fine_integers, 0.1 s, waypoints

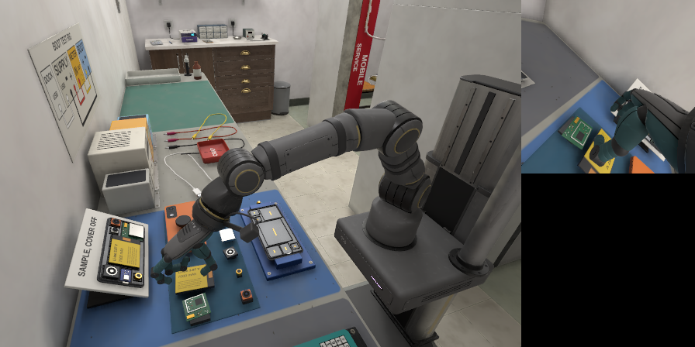R 632 119 70, 3 10 -99, 100 3 3, 31, tips 13 9 91, 13 70 92, 5 37 63. Base. Camera 616 469 503, -27 -80 -54, -95 32 1
63153,11918,7045,-21538,-22190,-1428,3124,1319,927,9120,1309,6968,9157,485,3656,6256,0,0,0

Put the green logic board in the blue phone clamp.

62688,12957,6191,-21175,-23196,-97,3127,1328,913,9115,1313,6970,9153,483,3657,6266,64,-9,12
